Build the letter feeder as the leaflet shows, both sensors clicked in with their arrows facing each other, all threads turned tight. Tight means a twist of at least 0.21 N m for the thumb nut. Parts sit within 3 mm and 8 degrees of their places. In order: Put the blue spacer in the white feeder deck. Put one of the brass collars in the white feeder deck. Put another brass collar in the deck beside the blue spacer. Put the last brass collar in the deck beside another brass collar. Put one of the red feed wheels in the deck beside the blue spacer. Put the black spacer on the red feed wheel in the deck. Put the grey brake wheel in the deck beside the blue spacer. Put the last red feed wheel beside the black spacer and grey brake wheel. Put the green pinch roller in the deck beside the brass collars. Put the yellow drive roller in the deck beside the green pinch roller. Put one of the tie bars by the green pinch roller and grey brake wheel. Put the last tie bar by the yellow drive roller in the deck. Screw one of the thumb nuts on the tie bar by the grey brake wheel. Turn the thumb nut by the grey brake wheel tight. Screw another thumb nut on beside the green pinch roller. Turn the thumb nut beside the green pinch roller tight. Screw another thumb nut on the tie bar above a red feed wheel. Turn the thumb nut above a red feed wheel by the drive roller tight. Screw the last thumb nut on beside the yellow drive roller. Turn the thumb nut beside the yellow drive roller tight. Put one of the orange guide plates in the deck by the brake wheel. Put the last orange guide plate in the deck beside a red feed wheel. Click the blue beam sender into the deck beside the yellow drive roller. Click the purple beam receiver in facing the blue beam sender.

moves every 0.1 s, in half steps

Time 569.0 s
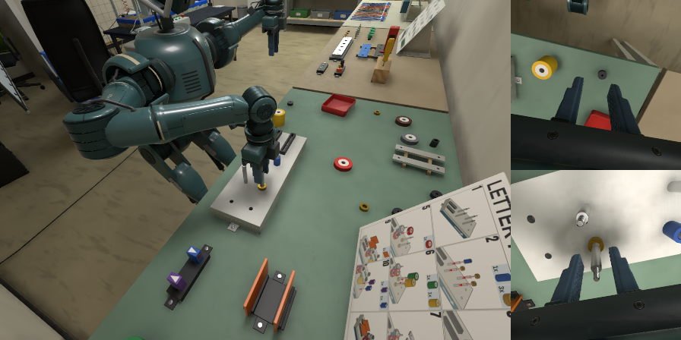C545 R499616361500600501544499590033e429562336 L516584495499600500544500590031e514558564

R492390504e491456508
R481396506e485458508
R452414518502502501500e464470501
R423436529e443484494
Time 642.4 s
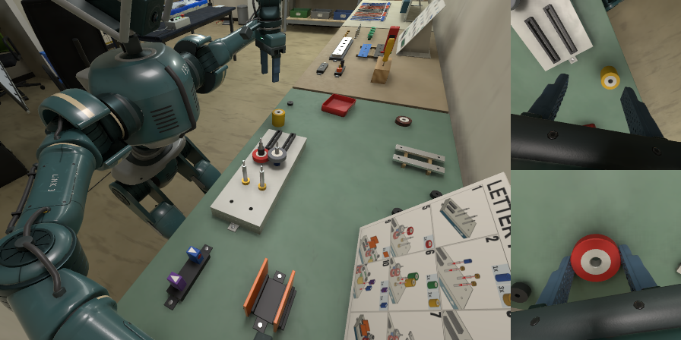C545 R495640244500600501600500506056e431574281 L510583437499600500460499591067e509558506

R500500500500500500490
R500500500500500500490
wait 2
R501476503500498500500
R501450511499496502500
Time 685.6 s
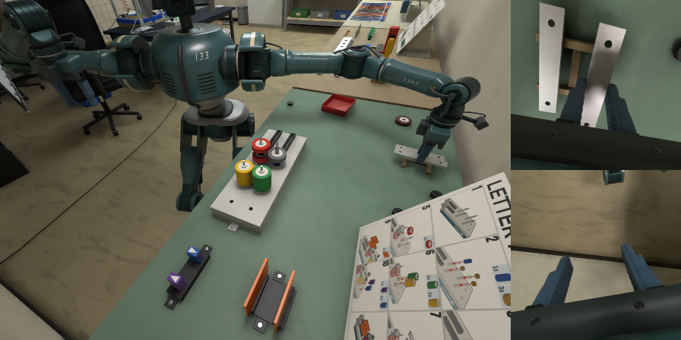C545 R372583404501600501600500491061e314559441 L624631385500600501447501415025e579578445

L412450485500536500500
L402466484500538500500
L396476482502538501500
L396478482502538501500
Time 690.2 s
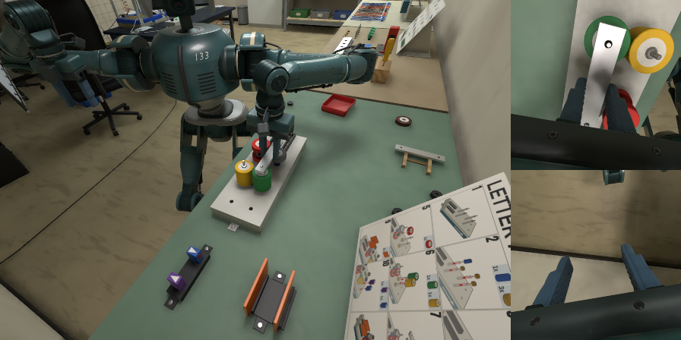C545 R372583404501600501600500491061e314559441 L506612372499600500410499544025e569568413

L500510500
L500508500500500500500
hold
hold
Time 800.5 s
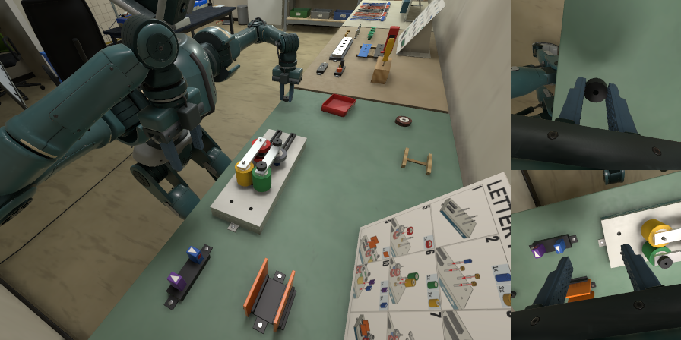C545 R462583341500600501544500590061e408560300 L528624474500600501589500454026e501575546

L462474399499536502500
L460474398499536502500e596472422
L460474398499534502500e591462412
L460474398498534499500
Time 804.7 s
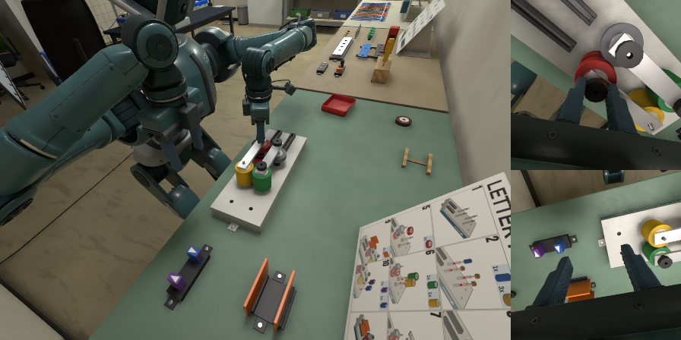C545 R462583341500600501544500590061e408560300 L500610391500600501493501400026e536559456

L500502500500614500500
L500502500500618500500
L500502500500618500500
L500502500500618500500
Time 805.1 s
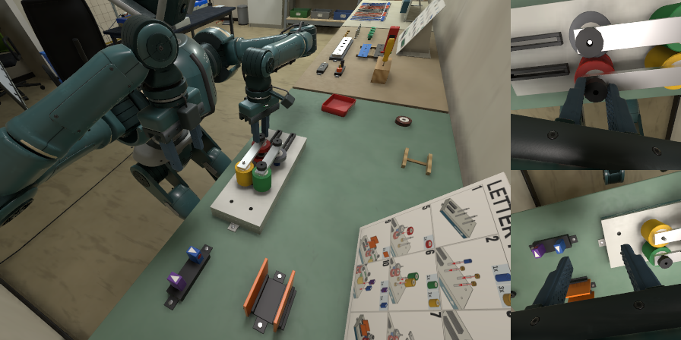C545 R462583341500600501544500590061e408560300 L500610391500600500422500438026e537563456

L501502503500618500500
L501502503500620500500
L501502503501618498500
L501502503501618498500
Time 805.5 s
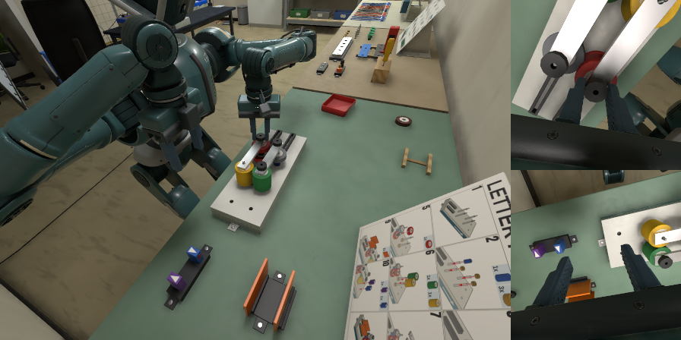C545 R462583341500600501544499590061e408560300 L500610391500600500402500519026e537566455

L502502501500618500500
L502502501500618500500
L502502501501618498500
L502502501501616498500e501486504
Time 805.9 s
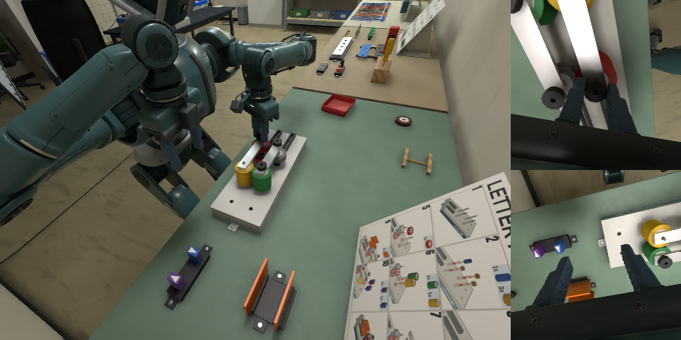C545 R462583341500600501544500590061e408560300 L500610391500600500450500586026e538569455

L502502501500620500500e500480506
L502502501500618500500
L504502501500618500500
L502502501500616500500
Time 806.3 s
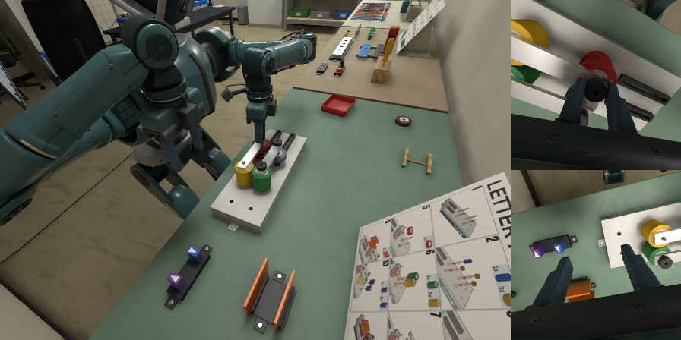C545 R462583341500600501544500590061e408560300 L500611391499600500533500594026e538568455

L502502501498618499500e500506500
L502502501498618499500e500484506
L503502499500620500500
L503502499500616500500
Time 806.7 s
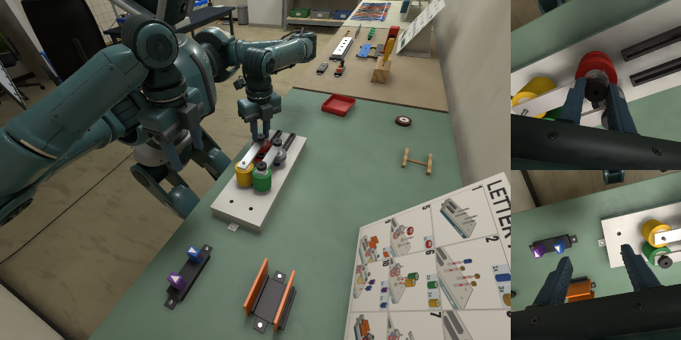C545 R462583341500600501544500590061e408560300 L500611391499600501593501537026e538567455

L503502499498618499500
L503502499498612499500
L503502499500570500500
L503502499500528500500
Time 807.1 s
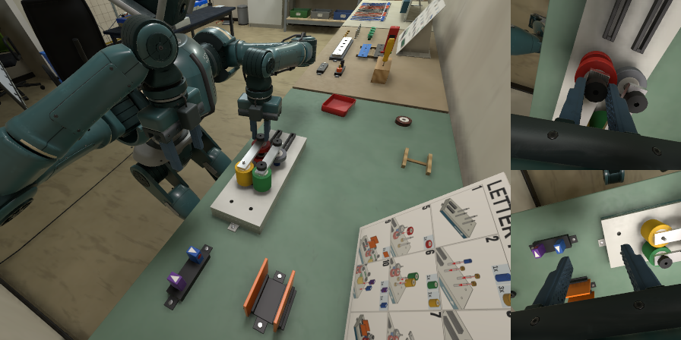C545 R462583341500600501544500590061e408560300 L500611391499600501595501468026e538570454

Le501492504
hold
hold
L502502501500498500510
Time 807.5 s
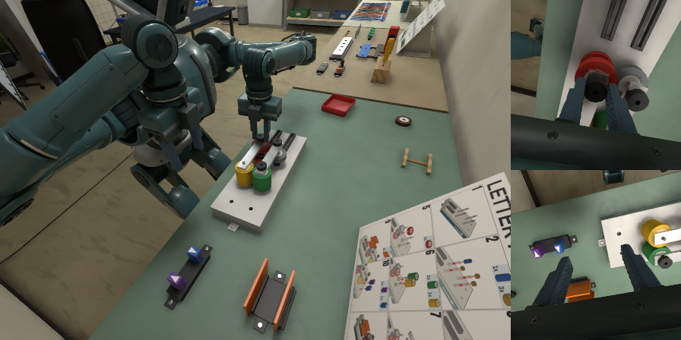C545 R462583341500600501544500590061e408560300 L500611391499600501593501463026e538569455

L502500501500490500508
L500500500500448500500
L498498499498404499500
L500500500498384499500
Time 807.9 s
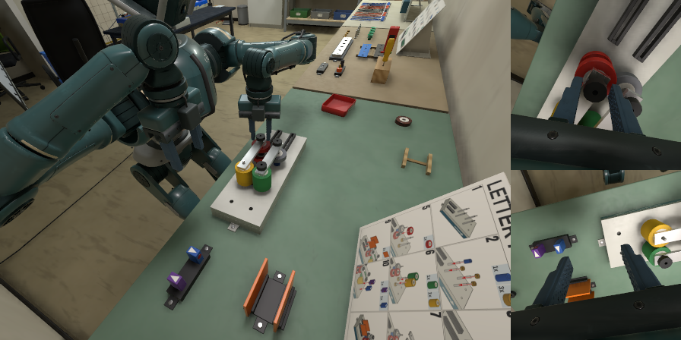C545 R462583341500600501544500590061e408560300 L500611391499600500600501498034e538568455

L500500500500380500500
L501500498500378500500
L501500498500378500500
L500500500500378500500
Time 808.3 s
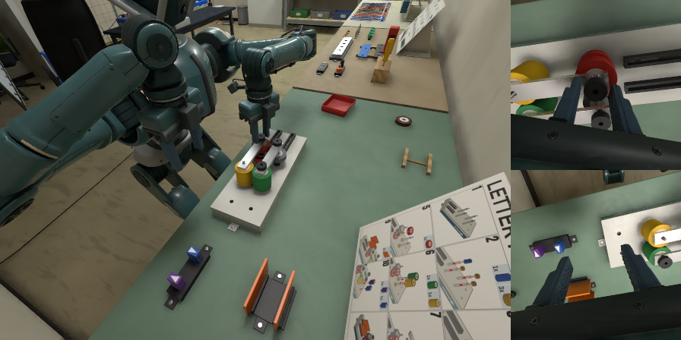C545 R462583341500600501544500590061e408560300 L500611391500600500565500576034e537565455

L500500500499378502500
L500500500497380501500
L500500500500380500500
L500500500500378500500e497476503
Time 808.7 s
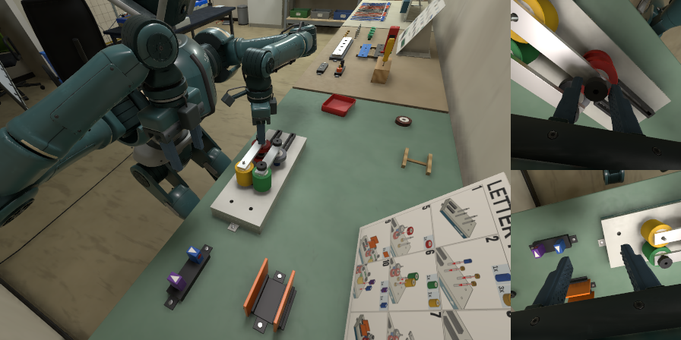C545 R462583341500600501544500590061e408560300 L500611391500600500494500600034e537562456

L500500500500376500500
L499500502499378502500
L500500500497378501500
L500500500500376500500
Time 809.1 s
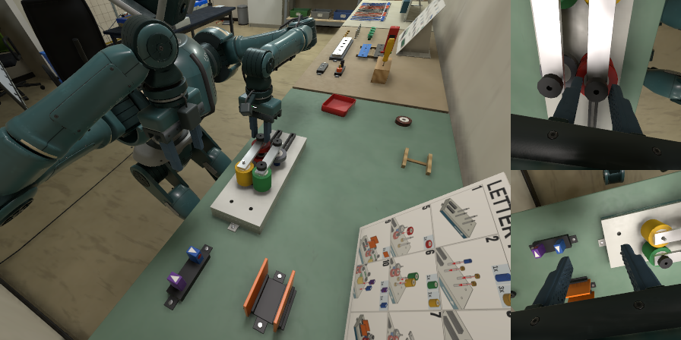C545 R462583341500600501544500590061e408560300 L500611391500600500413500549034e536557457

L500500500500378500500
L500500500500378500500e494474504
L500500500500378500500
L500500500500378500500
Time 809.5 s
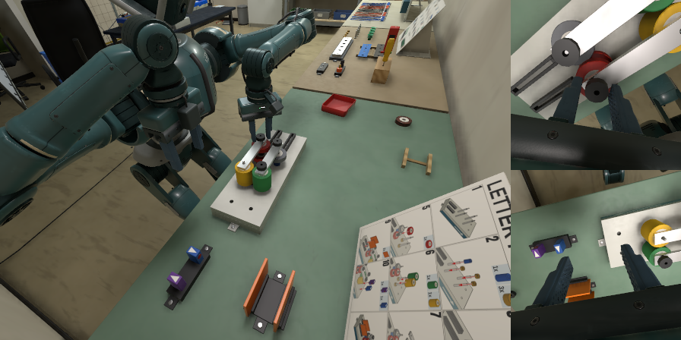C545 R462583341500600501544500590061e408560300 L500611391500600501407500464034e535552457

L500500500498378499500
L500500500498378499500
L500500500499378502500e488468504
L500500500499376502500
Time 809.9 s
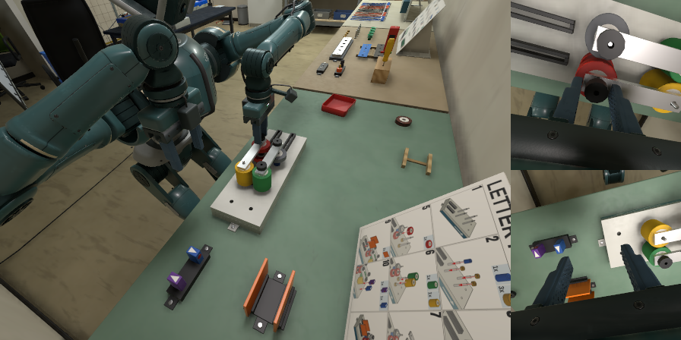C545 R462583341500600501544500590061e408560300 L501611391500600500469500405034e533547458

L500498500500378500500
L498500499500378500500
L498500499500388500500
L500500500499426502500
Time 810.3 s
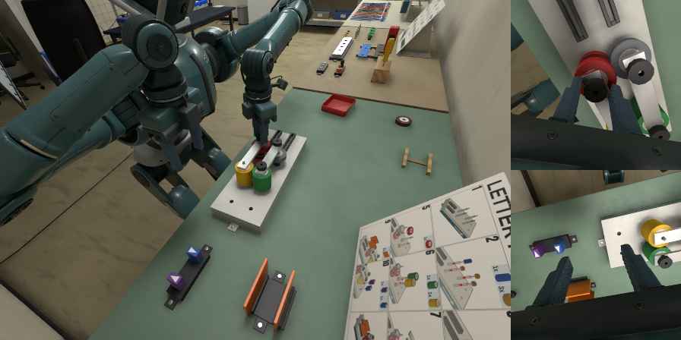C545 R462583341500600501544500590061e408560300 L500611391500600500553500415034e530540458

hold
L500500500500496500500
L500500500
L500500500500500500486
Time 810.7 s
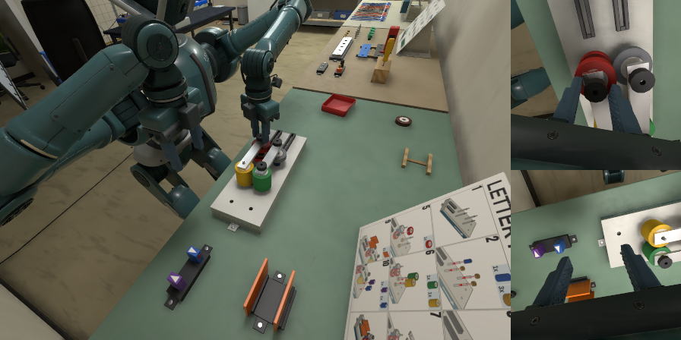C545 R462583341500600501544500590061e408560300 L500611391500600500563500422034e529540458

hold
hold
hold
L500500500500508500500
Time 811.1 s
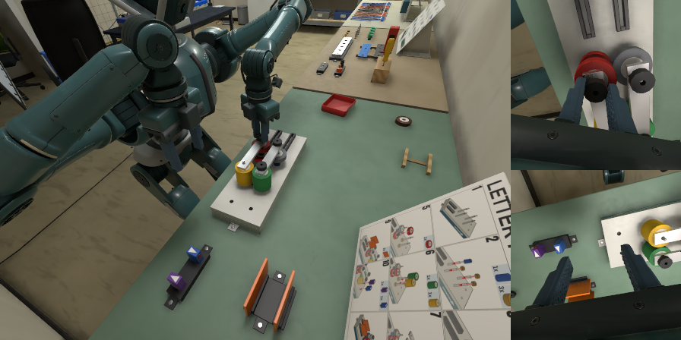C545 R462583341500600501544500590061e408560300 L500611391500600500563500422026e530540458

L500500500500548500500
L500500500500592500500
L500500500500616500500
L501500498500622500500
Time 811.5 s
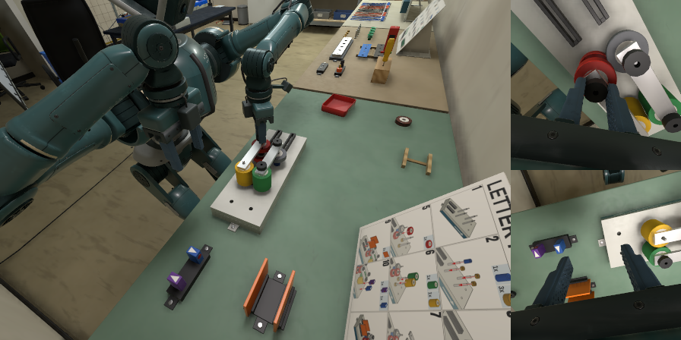C545 R462583341500600501544500590061e408560300 L500611391500600500524500403026e532544458

L501500498500620500500
L501500498500620500500
L501500498500620500500e508520496
L500500500501620498500
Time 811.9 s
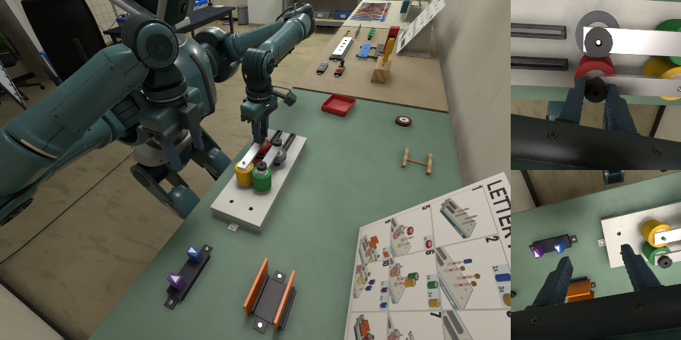C545 R462583341500600501544500590061e408560300 L500611391499600500432500427026e534550458

L500500500501620498500
L500500500502622501500
L500500500502620501500
L500500500500620500500
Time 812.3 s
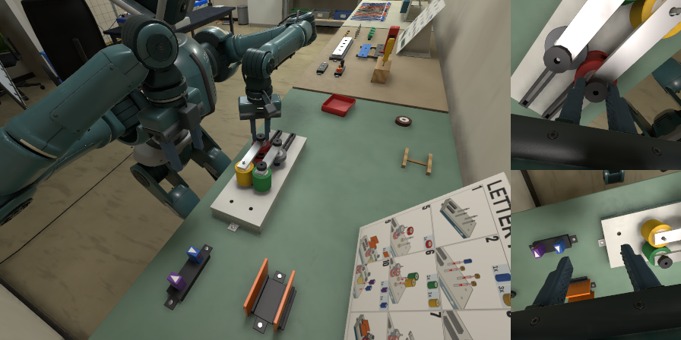C545 R462583341500600501544500590061e408560300 L500611391499600501400499505026e536555457

L500500500500620500500
L500500500500620500500
L500500500500620500500
L500500500501620498500
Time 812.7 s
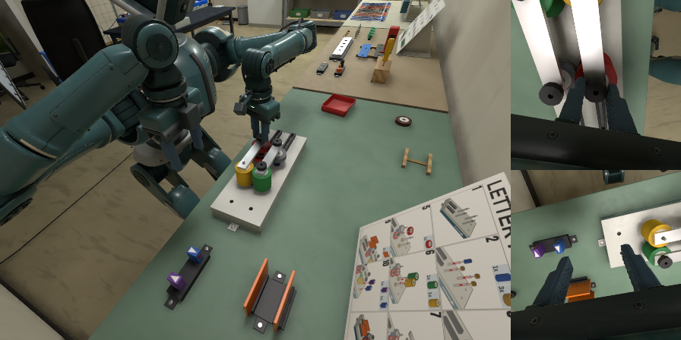C545 R462583341500600501544500590061e408560300 L500611391500600501439499579026e537560456

L500500500500620500500e501514496
L500500500500622500500
L500500500500620500500
L500500500500620500500
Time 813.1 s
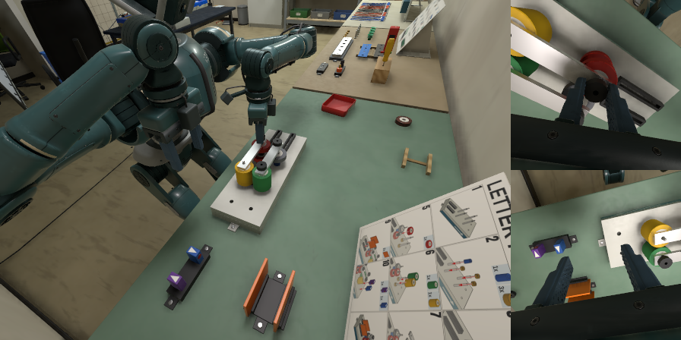C545 R462583341500600501544500590061e408560300 L500611391500600501521499598026e537564455

L500500500500622500500
L500500500501622498500
L502500501501622498500
L502500501500622500500e500506500
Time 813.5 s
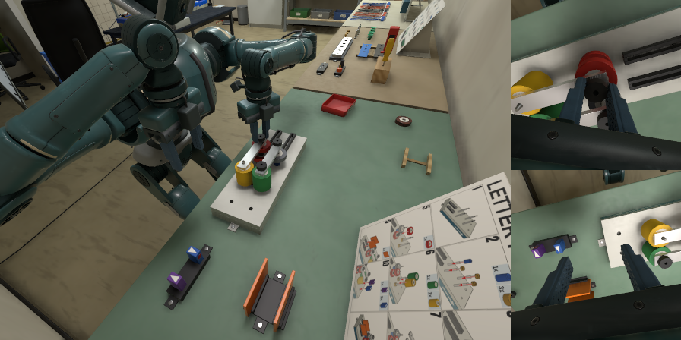C545 R462583341500600501544500590061e408560300 L500611391500600500589500546026e538567455

L502500501503620499500
L502500501501610498500
L502500501500572500500
L502500501501530498500
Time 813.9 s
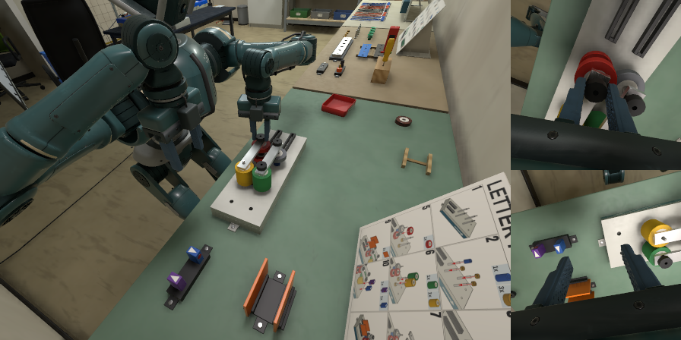C545 R462583341500600501544500590061e408560300 L500611391500600500597500478026e538569455

hold
hold
L502500501500498500510
L502500501500498500508
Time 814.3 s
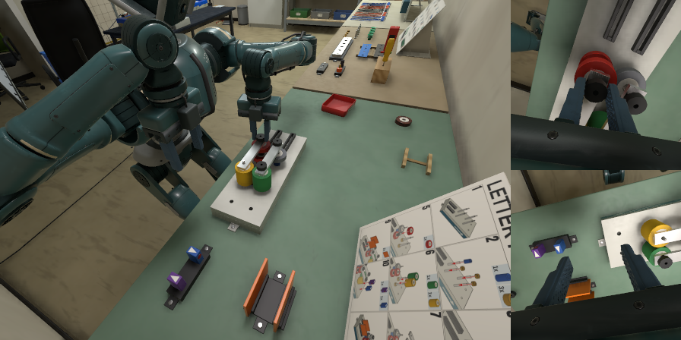C545 R462583341500600501544500590061e408560300 L500611391500600500596500472031e538569455

hold
hold
L498500499501492498500
L498500499500452500500
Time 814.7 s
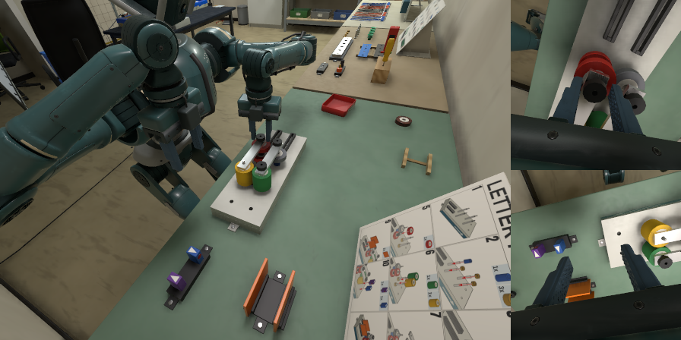C545 R462583341500600501544500590061e408560300 L501611391500600500596500473034e538569455

L500500500500406500500
L502500501500382500500
L500500500500378500500
L500500500499376502500
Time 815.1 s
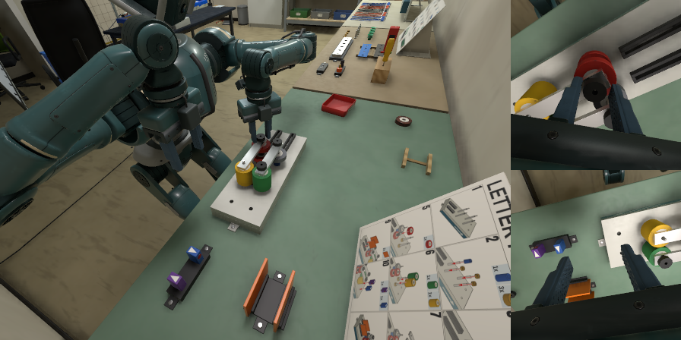C545 R462583341500600501544500590061e408560300 L500611391501600501588499548034e537567455

L500500500499378502500
L500500500500378500500
L500500500500378500500e499480504
L500500500498378499500
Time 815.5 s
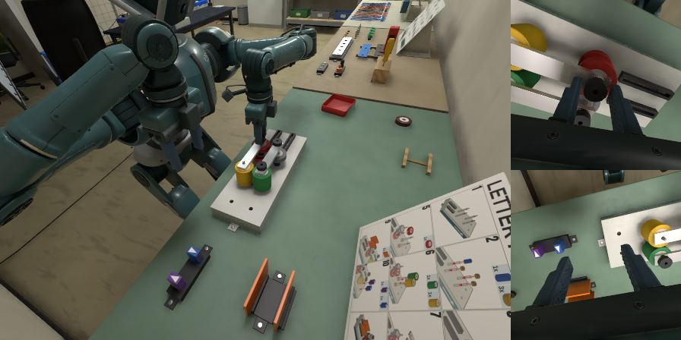C545 R462583341500600501544500590061e408560300 L500611391500600501519499598034e537564455

L500500500498376499500
L500500500500378500500
L500500500500378500500
L500500500498378499500e496476505
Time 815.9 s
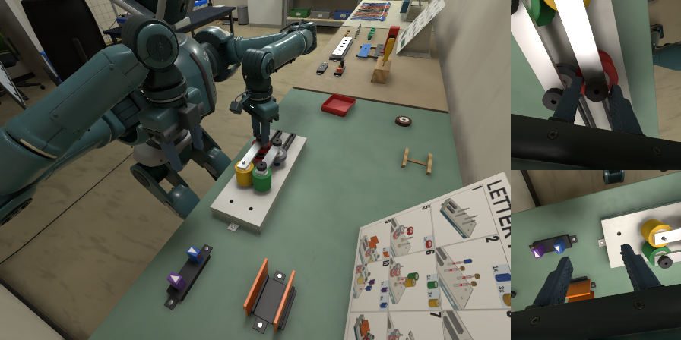C545 R462583341500600501544500590061e408560300 L501611391500600501435499576034e537560456

L498500499498378499500
L500500500500378500500
L500500500499380502500
L500500500498380499500
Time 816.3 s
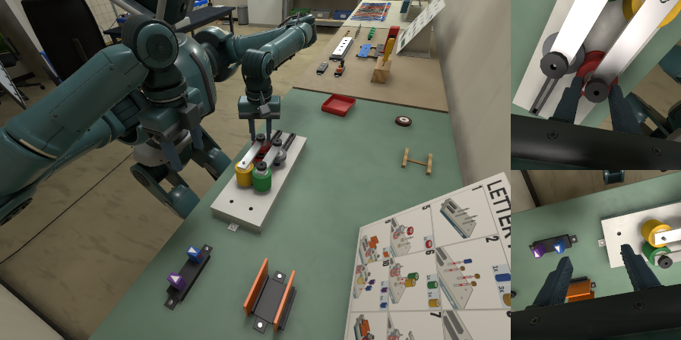C545 R462583341500600501544500590061e408560300 L500611391500600501400500498034e536556457

L500500500498378499500e492472504
L500500500500378500500
L500498500500378500500
L500500500500378500500
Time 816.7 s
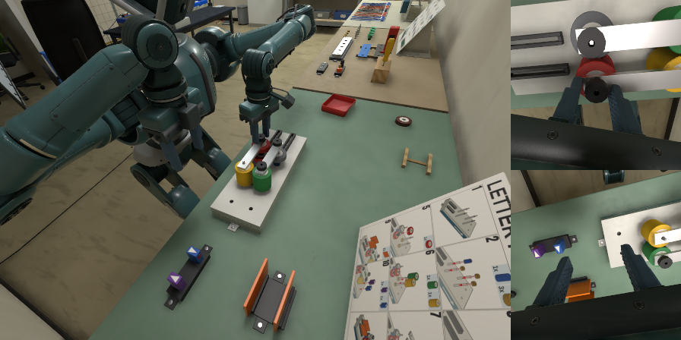C545 R462583341500600501544500590061e408560300 L500611391500600501430501429034e534550457

L500500500500378500500
L500500500500378500500
L500500500498378499500e484466503
L498500499498378499500
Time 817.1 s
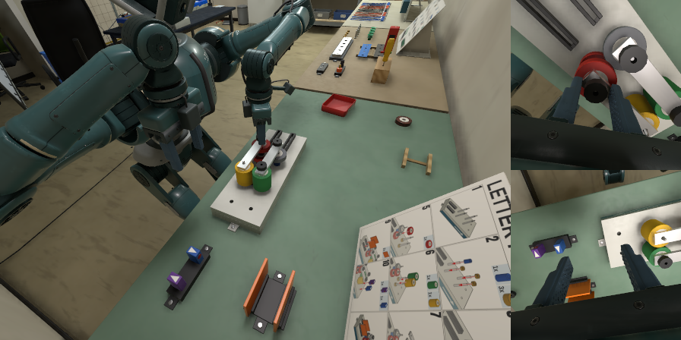C545 R462583341500600501544500590061e408560300 L501611391500600501522500402034e532544458

L498500499500386500500
L500498500500428500500
L502500501500472500500
hold
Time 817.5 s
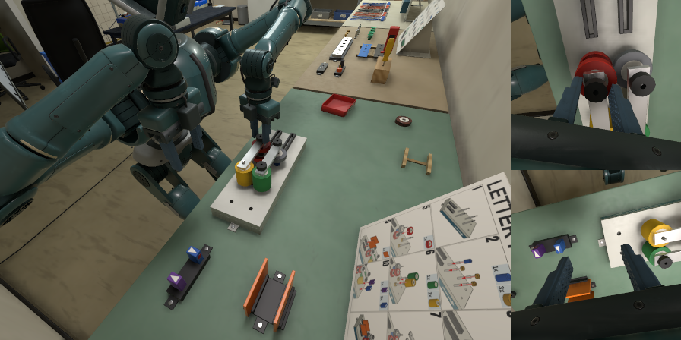C545 R462583341500600501544500590061e408560300 L500611391500600501569500428034e530540458

hold
L500500500500500500486
hold
hold
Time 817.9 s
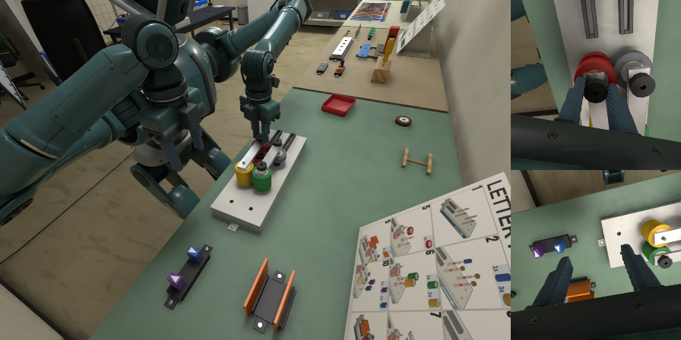C545 R462583341500600501544500590061e408560300 L500611391500600501570500428027e530540458

hold
L500500500500508500500
L500500500500550500494
L501500498500594500500
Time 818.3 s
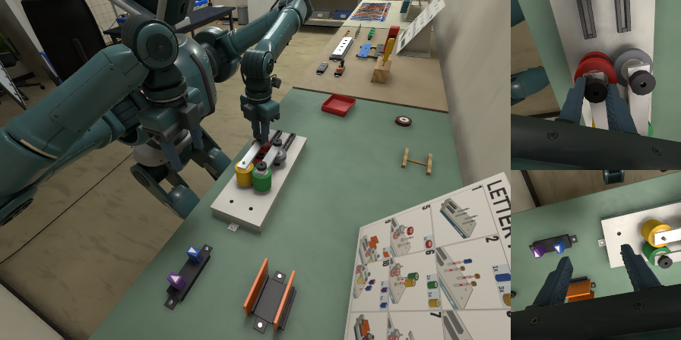C545 R462583341500600501544500590061e408560300 L500611391500600501559500419026e530541458

L501500498500618500500
L501500498500622500500
L501500498500624500500
L501500498500622500500
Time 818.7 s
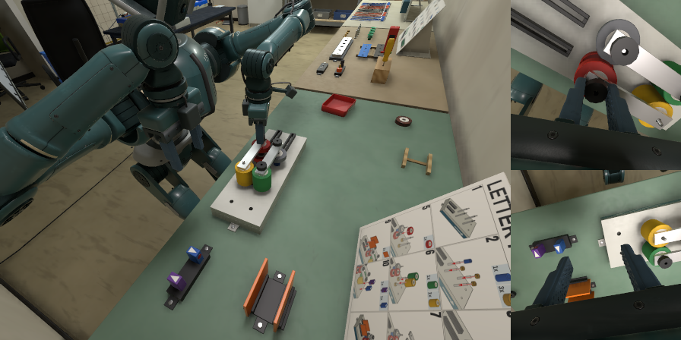C545 R462583341500600501544500590061e408560300 L500611391500600500477500403026e533548458

L501500498500622500500e509522499
L501500498500624500500
L501500498500622500500
L501500498500622500500
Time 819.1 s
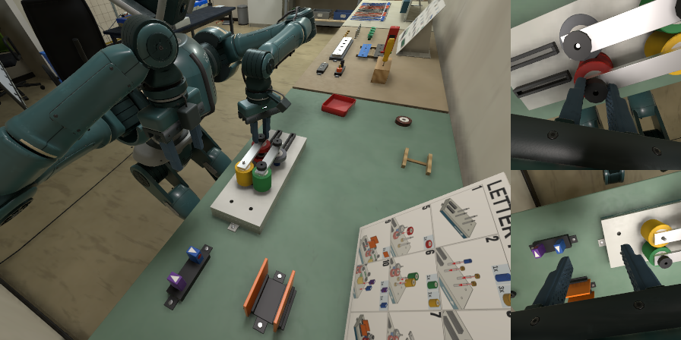C545 R462583341500600501544500590061e408560300 L500611391500600500410500457026e535553457

L500500500500622500500
L500500500500624500500
L500500500500620500500
L500500500500620500500
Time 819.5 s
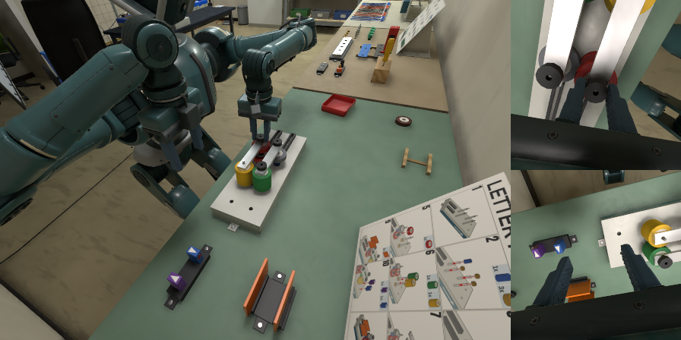C545 R462583341500600501544500590061e408560300 L500611391499600500410499543026e537559457

L500500500500622500500e503512499
L500500500500624500500
L500500500500622500500
L500500500500620500500
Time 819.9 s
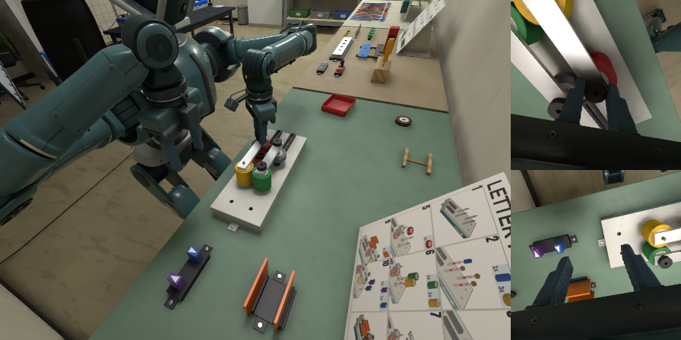C545 R462583341500600501544500590061e408560300 L500611391499600501476499597026e537562456

L500500500500622500500
L502500501500622500500
L502500501500622500500
L502500501500624500500
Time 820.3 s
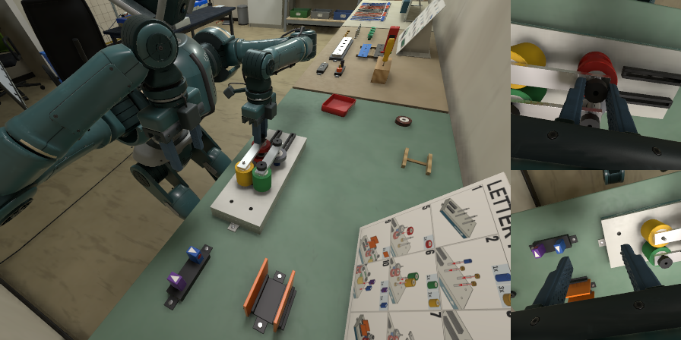C545 R462583341500600501544500590061e408560300 L500611391499600501551499586026e537566455

L502500501500622500500
L502500501500622500500
L503500499500624500500
L503500499500614500500e502508501
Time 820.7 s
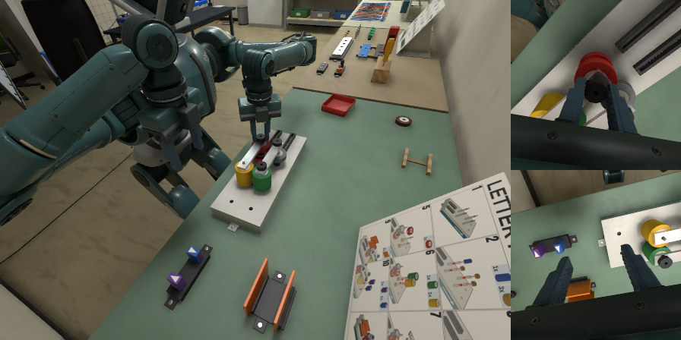C545 R462583341500600501544500590061e408560300 L500611391500600501600500504026e537569454

L503500499500574500500
hold
hold
L502500501500500500500
hold
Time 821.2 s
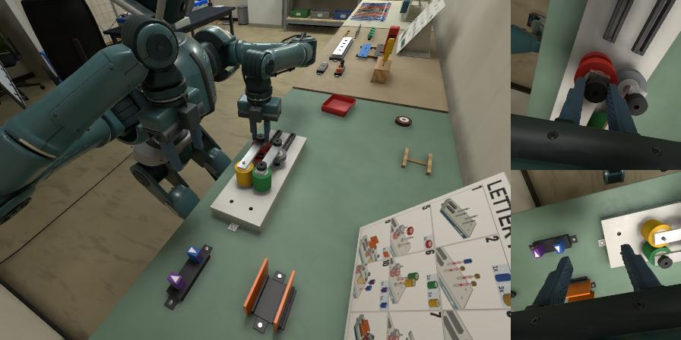C545 R462583341500600501544500590061e408559300 L500611391500600501596501471026e538570454

hold
L502500501500498500510
L500500500500498500508
L500500500
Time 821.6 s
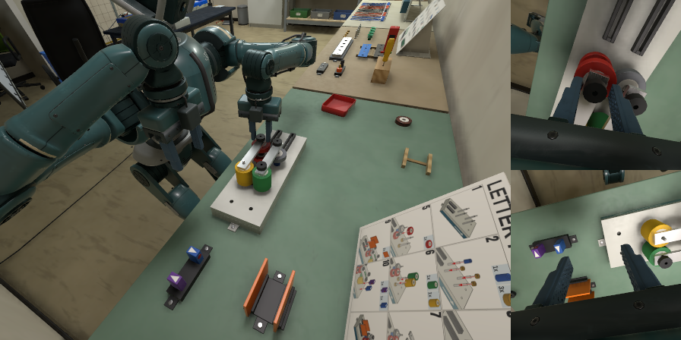C545 R462583341500600501544500590061e408559300 L500611391500600501596500471034e538570454

hold
L500500500500492500500
L500500500498450499500
L501500498498406499500
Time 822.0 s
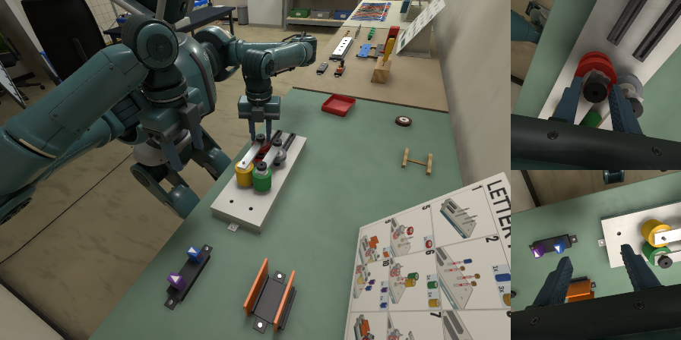C545 R462583341500600501544500590061e408559300 L500611391500600501599500486034e538569454

L501500498499384502500
L500500500499378502500e500484506
L500500500499378502500
L500498500500378500500
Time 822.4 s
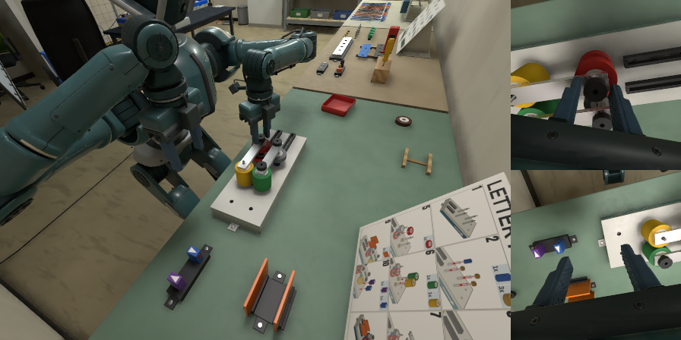C545 R462583341500600501544500590061e408560300 L500611391499600500567500574034e538567455

L500498500500378500500
L500500500500380500500
L500500500498380499500
L500500500500378500500
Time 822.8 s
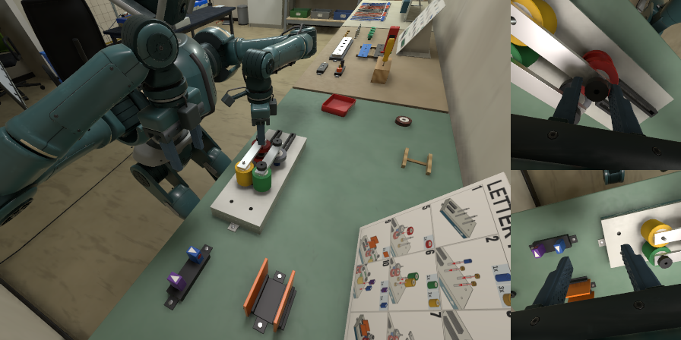C545 R462583341500600501544500590061e408560300 L501611391500600500498500600034e537564456

L500500500499376502500e498478506
L500500500499378502500
L500500500500378500500
L500500500500378500500
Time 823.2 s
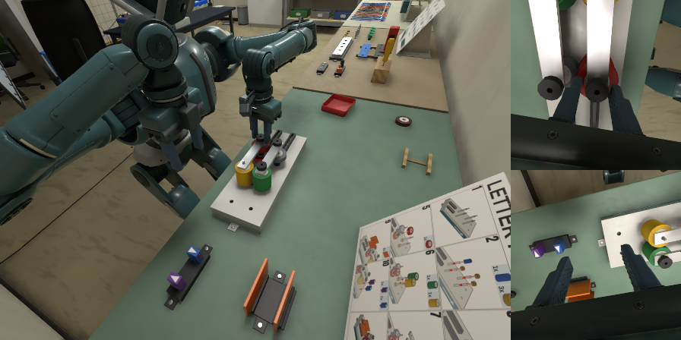C545 R462583341500600501544500590061e408560300 L501611391500600500414500551034e537559457

L500500500500378500500
L500500500500378500500
L500500500500378500500e494474504
L500500500500378500500
